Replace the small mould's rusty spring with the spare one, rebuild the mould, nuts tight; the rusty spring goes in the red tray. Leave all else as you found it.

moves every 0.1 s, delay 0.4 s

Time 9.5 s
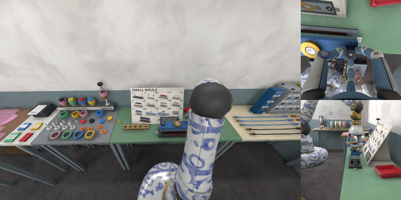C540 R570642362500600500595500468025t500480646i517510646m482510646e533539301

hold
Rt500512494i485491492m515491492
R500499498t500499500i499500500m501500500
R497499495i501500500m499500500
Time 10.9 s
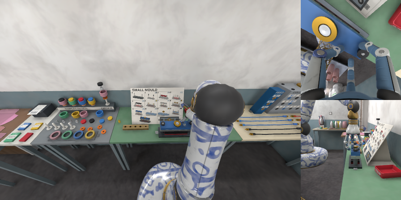C540 R563641357500600500600500508045t500471647i531513647m475514647e533536294

R518501508i503511503
R512502514i508510504
R504502516i509507504
R497501515i507505502
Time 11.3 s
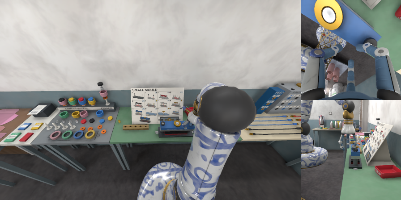C540 R565641351500600500600500509044t500468647i523509643m472516647e534534289

R491500513i507500502
R487500508i506497501
R484500503i504495500
R485500495i500493500
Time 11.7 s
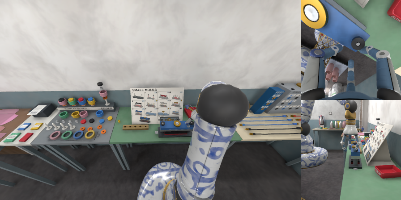C540 R570641355500600500600500508049t500468647i525522646m472516647e535536295

R487500489i496493499
R493500483i493493499
R501500480i490495498
R510500483i488497498
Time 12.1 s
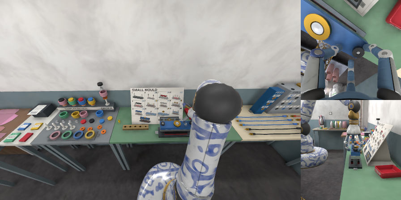C540 R566641359501600500600499507055t500468647i534524648m472516647e534537296

R517500488i487502498
R521500497i489508500
R520501506i496513502
R513502514i505512504
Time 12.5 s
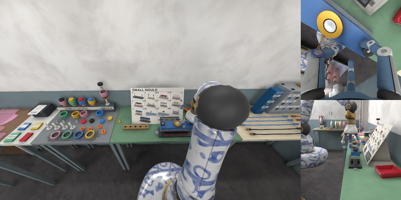C540 R562641353500600501600500508053t500468647i537512647m472516647e533535290

R505502517i510511504
R497502516i512508504
R492501513i511506503
R487501508i510502502
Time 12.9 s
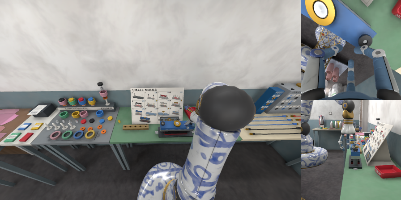C540 R569641352500600501600500508040t500468647i516510643m472516647e534535291

R484500503i506498501
R484500495i502495500
R487500489i498493500
R494500483i495491499
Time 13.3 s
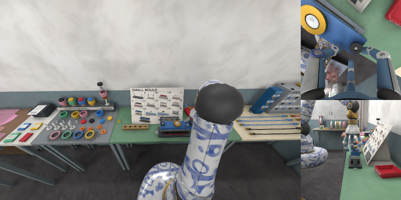C540 R569641358500600500600500507051t500468647i526525647m472516647e534537296

R501500480i491492498
R511500483i490496498
R518500489i491499499
R521500498i495505500
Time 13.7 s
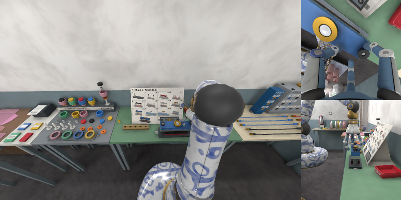C540 R563641357501600500600499508056t500468647i538522648m472516647e533536293

R519501507i500509502
R512502514i506510503
R506502518i509512505
R499501518i514509505
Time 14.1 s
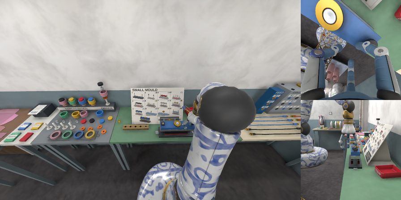C540 R565641351500600500600500509045t500468647i526505644m472516647e534534289

R496501517i513507504
R498501515i510500502
R501500513i504497500
R502499509i499495499
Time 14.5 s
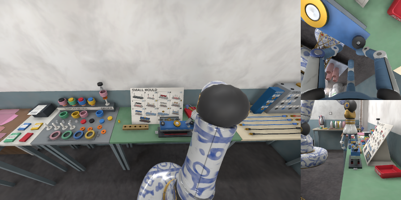C540 R570641355500600500600500507044t500468647i518516644m472516647e535536294

R502498504i497495499
R501499501i497497499
hold
hold
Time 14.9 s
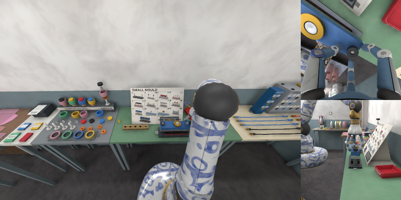C540 R570641361500600500600500508053t500468647i532521648m472516647e535538299

Rt500506500i495497500m505497500
R500500500500499500500t500512500i490494500m510494500
R500500500500498500500t500512500i490494500m511494500
Rt500511500i489494500m510494500
R500500500500499500500t500500499i495497500m505497500
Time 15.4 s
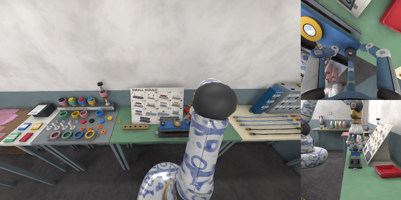C540 R570641362500600500600500508049t500468647i529517647m472516647e535539300

R501500500500498500500t500505498i496498498m505496497
Rt500513494i487493492m514491491
R500500500500499500500t500520491i479489487m522488486
R500500500500499500500t500521490i477488487m523487486
